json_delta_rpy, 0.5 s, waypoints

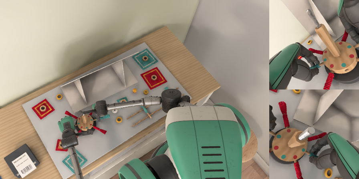R 474 119 859, -27 9 -96, 91 -31 -29, 6, tips 13 36 124, 21 57 126, 8 58 125, -11 43 56, -22 42 51. L 514 255 861, 19 -12 -97, -95 23 -22, 6, tips 12 -34 124, 23 -54 126, 6 -56 125, -10 -43 56, -22 -41 51. Base. Camera -45 374 2261, 35 -33 -88, -57 -82 8

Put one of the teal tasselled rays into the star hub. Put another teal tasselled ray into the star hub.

{"right": {"position": {"x": 3.6, "y": 14.1, "z": 2.0}, "rotation": {"roll": 0.2, "pitch": -0.1, "yaw": 0.1}, "grip": 0.00, "thumb": {"thumb_x": 11.1, "thumb_y": 39.3, "thumb_z": -21.2}, "index": {"index_x": -0.9, "index_y": -20.2, "index_z": -9.2}, "middle": {"middle_x": -3.0, "middle_y": -18.0, "middle_z": -10.1}, "ring": {"ring_x": -0.2, "ring_y": 0.3, "ring_z": -0.4}, "little": {"little_x": 0.7, "little_y": -0.9, "little_z": 0.9}}, "left": {"position": {"x": -5.4, "y": -14.2, "z": -0.2}, "rotation": {"roll": -0.5, "pitch": 0.2, "yaw": -0.5}, "grip": 0.00, "thumb": {"thumb_x": 7.0, "thumb_y": -37.6, "thumb_z": -19.3}, "index": {"index_x": -4.0, "index_y": 21.0, "index_z": -10.4}, "middle": {"middle_x": -0.5, "middle_y": 17.3, "middle_z": -10.0}, "ring": {"ring_x": -0.1, "ring_y": -0.2, "ring_z": -0.4}, "little": {"little_x": -0.4, "little_y": 0.2, "little_z": 0.4}}}
